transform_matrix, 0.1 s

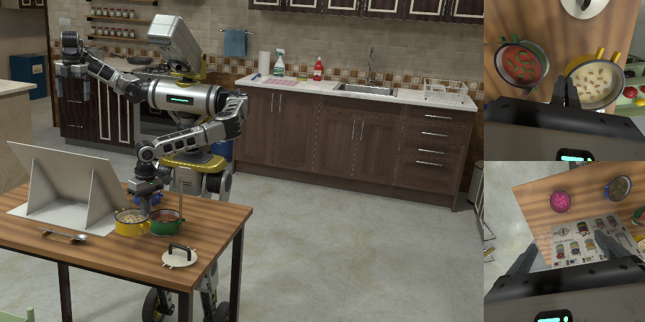R 300 -356 403, 0 0 -100, 0 100 0, 110. L 540 87 108, 0 -1 -100, 93 -36 0, 4. Base. Camera 1790 800 786, -90 -28 -32, -32 95 6
right matrix: -1.000 0.000 -0.001 0.300 0.000 1.000 -0.001 -0.356 0.001 -0.001 -1.000 0.403; gripper: 0.110
left matrix: 0.355 0.935 -0.003 0.540 0.935 -0.355 -0.006 0.087 -0.006 0.000 -1.000 0.108; gripper: 0.004
base: 0.000 0.000 0.000

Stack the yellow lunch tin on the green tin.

right matrix: -1.000 0.000 0.000 0.300 0.000 1.000 -0.002 -0.356 0.000 -0.002 -1.000 0.403
left matrix: 0.585 0.811 0.002 0.540 0.811 -0.585 -0.016 0.101 -0.011 0.011 -1.000 0.149; gripper: 0.000
